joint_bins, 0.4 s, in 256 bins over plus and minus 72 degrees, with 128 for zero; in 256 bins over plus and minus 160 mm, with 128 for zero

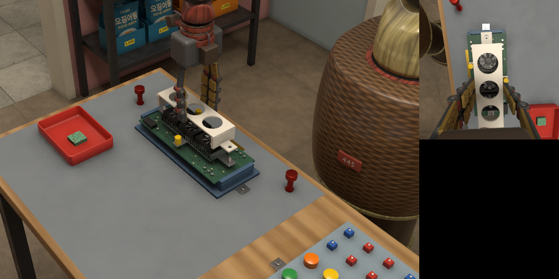R joints 34 5 39 103 1 32 -118, 418 -258 121, 1 1 -100, 99 -11 0, 57. Torso joints 265. Camera 1139 458 885, -56 -52 -64, -70 71 3

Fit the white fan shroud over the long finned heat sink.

128 129 129 128 128 125 128 98 128
